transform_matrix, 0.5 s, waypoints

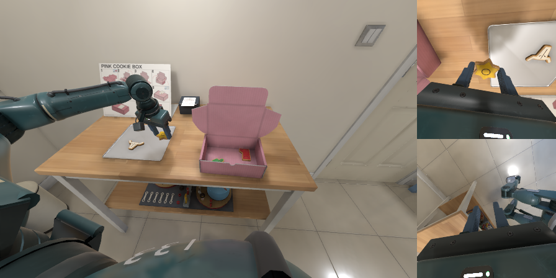R 314 -364 172, 1 9 -100, -100 1 -1, 30. L 474 348 95, 21 0 -98, 4 100 1, 52. Base. Head 19 40. Camera 110 27 447, 73 24 -64, 32 -95 0
right matrix: -0.008 -1.000 0.013 0.314 -0.996 0.009 0.091 -0.364 -0.091 -0.012 -0.996 0.172; gripper: 0.030
left matrix: -0.977 0.036 0.210 0.474 0.036 0.999 -0.002 0.348 -0.210 0.006 -0.978 0.095; gripper: 0.052
base: 0.000 0.000 0.000
head: 0.324 0.700

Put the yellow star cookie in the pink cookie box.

right matrix: -0.008 -1.000 0.013 0.314 -0.996 0.009 0.091 -0.364 -0.091 -0.013 -0.996 0.172
left matrix: -0.972 -0.112 0.206 0.480 -0.110 0.994 0.023 0.207 -0.208 0.000 -0.978 0.123; gripper: 0.049
